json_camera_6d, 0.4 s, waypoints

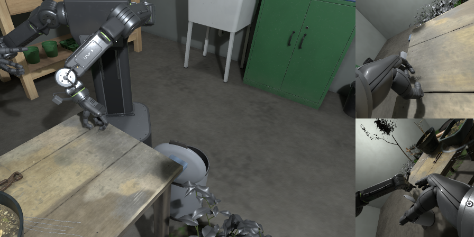R -555 -216 896, 97 -2 25, 16 81 -56, 81, tips 13 -10 103, 18 89 104, 3 90 105, -11 90 102, -24 88 86. L -293 38 899, -8 88 48, -99 -13 8, 15, tips 14 -20 90, 15 -58 92, 5 -37 62, -8 -33 55, -17 -33 50. Camera 1292, 5 -78 -62
{"right": {"position": [-0.555, -0.216, 0.896], "rotation": [0.193, -0.580, -0.791, 0.163, 0.814, -0.557], "gripper": 0.081, "thumb": [0.013, -0.010, 0.103], "index": [0.018, 0.089, 0.104], "middle": [0.003, 0.090, 0.105], "ring": [-0.011, 0.090, 0.102], "little": [-0.024, 0.088, 0.086]}, "left": {"position": [-0.293, 0.038, 0.899], "rotation": [-0.136, 0.465, -0.875, -0.988, -0.133, 0.082], "gripper": 0.015, "thumb": [0.014, -0.020, 0.090], "index": [0.015, -0.058, 0.092], "middle": [0.005, -0.037, 0.062], "ring": [-0.008, -0.033, 0.055], "little": [-0.017, -0.033, 0.050]}}

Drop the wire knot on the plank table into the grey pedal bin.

{"right": {"position": [-0.555, -0.216, 0.896], "rotation": [0.194, -0.581, -0.790, 0.163, 0.813, -0.558], "gripper": 0.081, "thumb": [0.013, -0.010, 0.103], "index": [0.018, 0.089, 0.104], "middle": [0.003, 0.090, 0.105], "ring": [-0.011, 0.090, 0.102], "little": [-0.024, 0.088, 0.086]}, "left": {"position": [-0.287, 0.055, 0.909], "rotation": [-0.190, 0.459, -0.868, -0.978, -0.164, 0.128], "gripper": 0.015, "thumb": [0.014, -0.020, 0.090], "index": [0.014, -0.059, 0.092], "middle": [0.005, -0.037, 0.062], "ring": [-0.008, -0.033, 0.055], "little": [-0.017, -0.033, 0.050]}}
